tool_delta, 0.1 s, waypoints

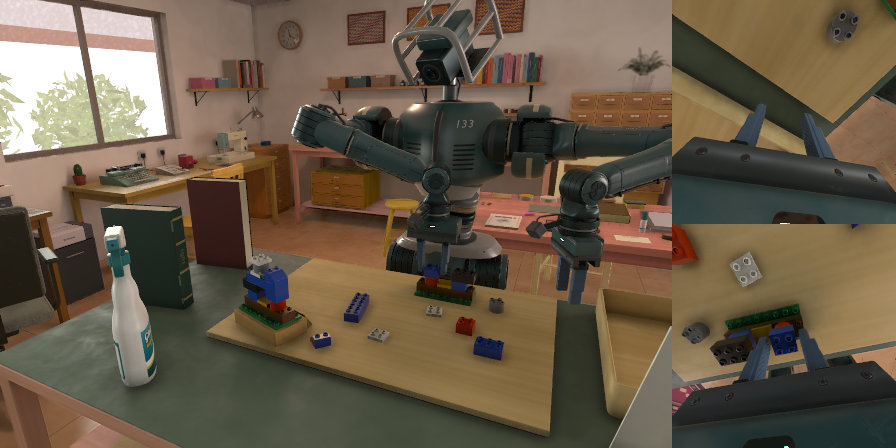R 212 396 929, 0 100 0, -88 -1 47, 41. L 445 388 777, 0 100 0, 9 0 100, 50. Base. Camera 474, -1 29 96, 100 3 0

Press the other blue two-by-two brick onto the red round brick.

R500500500501500499510 L500500499500500502500 B500500500
